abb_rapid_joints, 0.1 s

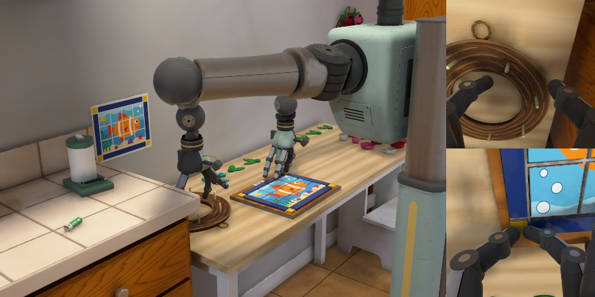R joints 90 22 -114 100 -66 -4 69, 483 -91 752, 1 0 -100, -14 99 0, 2, tips 0 -10 145, 23 87 142, 0 10 146, -23 82 144. L joints 109 78 -123 125 -75 -5 52, 380 385 821, 1 -2 -100, -12 99 -2, 60, tips 0 39 145, 23 -101 131, 0 -38 147, -23 -102 129. Torso joints 672. Base. Camera -686 1192 1410, 72 -62 -32, -66 -75 -3
T_ROB_R: MoveAbsJ [90.3,22.1,-113.6,100.2,-66.5,-4.4,69.4], vmax, fine, tool0;
T_ROB_R: g_MoveTo 2.3;
T_ROB_R: Set_thumb [0.0,-9.8,144.7];
T_ROB_R: Set_index [23.0,86.5,141.7];
T_ROB_R: Set_middle [0.0,10.1,146.4];
T_ROB_R: Set_ring [-23.0,82.3,143.6];
T_ROB_L: MoveAbsJ [109.2,77.7,-123.1,125.0,-74.9,-4.7,52.1], vmax, fine, tool0;
T_ROB_L: g_MoveTo 60.0;
T_ROB_L: Set_thumb [0.0,39.5,145.3];
T_ROB_L: Set_index [23.0,-100.7,130.9];
T_ROB_L: Set_middle [0.0,-38.2,146.6];
T_ROB_L: Set_ring [-23.0,-102.2,129.2];
Set_torso [672.0];
Set_base [0.0,0.0,0.0];

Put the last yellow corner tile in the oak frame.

T_ROB_R: MoveAbsJ [90.2,22.2,-113.7,100.1,-66.4,-4.5,69.3], vmax, fine, tool0;
T_ROB_R: g_MoveTo 0.0;
T_ROB_R: Set_thumb [0.0,-3.8,140.7];
T_ROB_R: Set_index [23.0,90.0,139.1];
T_ROB_R: Set_middle [0.0,-1.9,139.9];
T_ROB_R: Set_ring [-23.0,83.8,142.1];
T_ROB_L: MoveAbsJ [109.2,77.7,-123.0,125.0,-75.0,-4.6,52.1], vmax, fine, tool0;
T_ROB_L: g_MoveTo 59.8;
T_ROB_L: Set_thumb [0.0,40.1,145.4];
T_ROB_L: Set_index [23.0,-103.4,128.3];
T_ROB_L: Set_middle [0.0,-37.8,146.6];
T_ROB_L: Set_ring [-23.0,-102.2,129.1];
Set_base [0.0,-0.1,0.0];
